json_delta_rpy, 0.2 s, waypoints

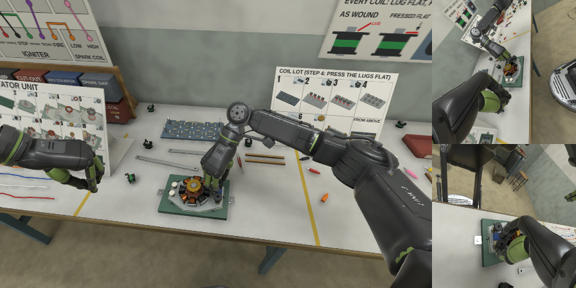R 431 -50 865, 0 1 -100, -70 71 1, 24, tips 15 26 125, 24 65 125, 7 64 125, -10 40 66, -22 39 59. L 359 247 1006, -1 0 -100, -35 93 0, 0, tips 16 -46 123, 24 -50 126, 6 -47 124, -10 -42 58, -22 -41 53. Base. Head -6 46. Camera 103 -6 1376, 69 -7 -72, -10 -100 0

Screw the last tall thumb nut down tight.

{"right": {"position": {"x": 0.1, "y": 1.0, "z": -1.0}, "rotation": {"roll": -0.1, "pitch": -0.5, "yaw": -12.0}, "grip": 0.22, "thumb": {"thumb_x": 0.1, "thumb_y": -1.7, "thumb_z": -0.1}, "index": {"index_x": 0.0, "index_y": -4.0, "index_z": 0.0}, "middle": {"middle_x": 0.0, "middle_y": -5.0, "middle_z": 0.0}, "ring": {"ring_x": 0.0, "ring_y": 0.2, "ring_z": -0.7}, "little": {"little_x": 0.3, "little_y": 0.0, "little_z": -0.6}}, "left": {"position": {"x": 0.1, "y": 0.0, "z": 0.0}, "rotation": {"roll": -0.1, "pitch": 0.0, "yaw": 0.0}, "thumb": {"thumb_x": 0.9, "thumb_y": -5.9, "thumb_z": -2.1}, "index": {"index_x": -1.2, "index_y": 4.7, "index_z": -2.3}, "middle": {"middle_x": -0.1, "middle_y": 1.9, "middle_z": -1.2}, "ring": {"ring_x": 0.0, "ring_y": -0.1, "ring_z": -0.3}, "little": {"little_x": 0.3, "little_y": 0.0, "little_z": 0.1}}, "base": {"forward": -0.1, "left": 0.0, "turn_left": 0.0}, "head": {"pan": 0.0, "tilt": 0.1}}
